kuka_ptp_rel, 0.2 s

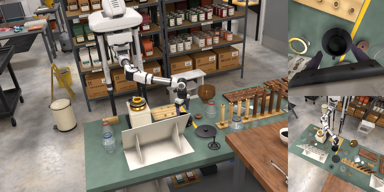R joints 5 87 -99 68 -89 81 34, 787 305 100, -1 -1 -100, -50 87 0, 92. Torso joints 690. Base. Camera 2274 -205 1117, -87 14 -48, 23 97 -12

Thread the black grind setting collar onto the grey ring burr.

PTP_REL {A1 -0.49, A2 -0.65, A3 -0.34, A4 -0.82, A5 -0.33, A6 -0.56, A7 -0.24}
